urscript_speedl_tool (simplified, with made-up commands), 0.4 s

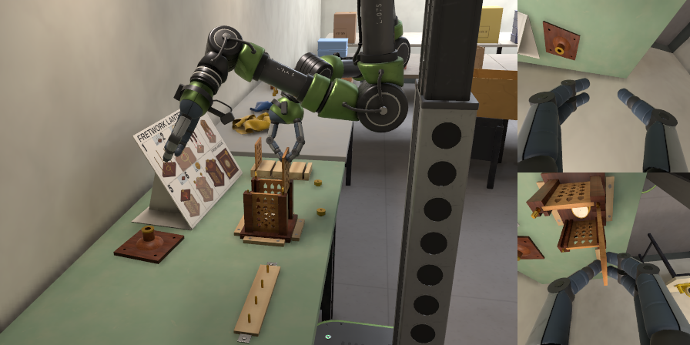R 56 444 1197, -5 88 -48, 98 -4 -18, 1, tips 0 -9 146, 12 9 147, -12 9 147. L -189 337 958, -49 87 -6, -3 -9 -100, 40, tips 0 29 145, 12 -28 146, -12 -28 146. Base. Camera 1441, -1 38 93, 100 3 0

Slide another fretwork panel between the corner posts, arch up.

right: speedl(in_tool([0.057, -0.003, 0.107, 0.00, 0.00, 0.00]), a=5)
right: rq_move(255)
right: set_thumb([0.000, 0.000, 0.000])
right: set_index([0.000, 0.000, 0.000])
right: set_middle([0.000, 0.000, 0.000])
left: speedl(in_tool([0.000, 0.000, 0.000, 0.00, 0.00, 0.00]), a=5)
left: rq_move(174)
left: set_thumb([0.000, 0.000, 0.000])
left: set_index([0.000, 0.000, 0.000])
left: set_middle([0.000, 0.000, 0.000])
set_base([0.000, 0.000, 0.000])
